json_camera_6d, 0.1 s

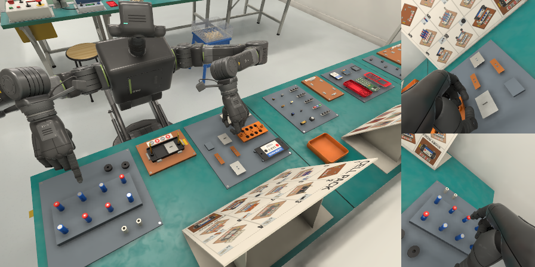R -338 77 580, -4 66 75, 49 67 -56, 72, tips 15 -13 123, 15 105 124, 6 43 74, -10 40 66, -21 39 60. L 109 -15 807, -5 66 75, -50 -66 55, 4, tips 18 -33 107, 18 -61 108, 6 -43 75, -10 -40 66, -21 -39 60. Base. Camera 639, 5 -66 -75
{"right": {"position": [-0.338, 0.077, 0.580], "rotation": [0.870, -0.347, 0.350, 0.491, 0.670, -0.557], "gripper": 0.072, "thumb": [0.015, -0.013, 0.123], "index": [0.015, 0.105, 0.124], "middle": [0.006, 0.043, 0.074], "ring": [-0.010, 0.040, 0.066], "little": [-0.021, 0.039, 0.060]}, "left": {"position": [0.109, -0.015, 0.807], "rotation": [-0.862, 0.355, -0.362, -0.505, -0.665, 0.551], "gripper": 0.004, "thumb": [0.018, -0.033, 0.107], "index": [0.018, -0.061, 0.108], "middle": [0.006, -0.043, 0.075], "ring": [-0.010, -0.040, 0.066], "little": [-0.021, -0.039, 0.060]}, "base": [0.000, 0.000, 0.000]}

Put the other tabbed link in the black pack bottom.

{"right": {"position": [-0.373, 0.087, 0.557], "rotation": [0.867, -0.345, 0.359, 0.495, 0.668, -0.556], "gripper": 0.072, "thumb": [0.015, -0.013, 0.123], "index": [0.015, 0.105, 0.124], "middle": [0.006, 0.043, 0.074], "ring": [-0.010, 0.040, 0.066], "little": [-0.021, 0.039, 0.059]}, "left": {"position": [0.096, 0.001, 0.808], "rotation": [-0.862, 0.353, -0.364, -0.505, -0.663, 0.552], "gripper": 0.005, "thumb": [0.018, -0.033, 0.107], "index": [0.018, -0.062, 0.108], "middle": [0.006, -0.044, 0.075], "ring": [-0.011, -0.040, 0.066], "little": [-0.021, -0.039, 0.059]}, "base": [0.000, 0.000, 0.000]}
